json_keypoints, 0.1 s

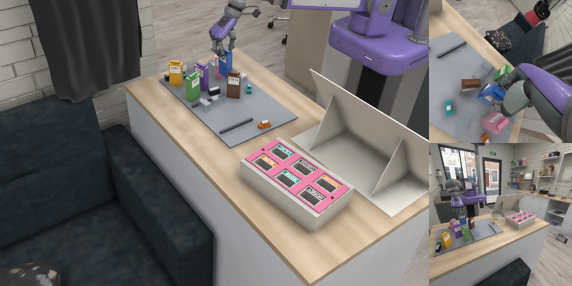R 578 -199 1047, -13 -1 -99, 99 4 -14, 21, tips 15 27 122, 24 63 123, 6 63 123, -8 28 66, -17 31 57. Base. Camera 1453 959 1869, -44 -61 -65, -82 58 1
{"arm": {"points": [594.0, -198.1, 1165.4, 557.8, -200.3, 1049.3, 597.9, -198.6, 1043.8], "thumb": [15.5, 27.4, 121.9], "index": [23.8, 63.0, 122.9], "middle": [6.2, 62.9, 123.2], "ring": [-8.3, 28.4, 66.1], "little": [-17.0, 30.6, 57.4]}, "base": [0.0, 0.0, 0.000]}

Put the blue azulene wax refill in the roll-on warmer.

{"arm": {"points": [594.7, -196.8, 1220.8, 565.5, -198.5, 1103.7, 591.1, -197.4, 1100.1], "thumb": [17.1, 43.4, 116.9], "index": [22.6, 55.1, 121.0], "middle": [5.6, 53.6, 119.3], "ring": [-8.3, 28.3, 63.3], "little": [-16.0, 30.5, 56.6]}, "base": [0.2, -0.2, 0.000]}
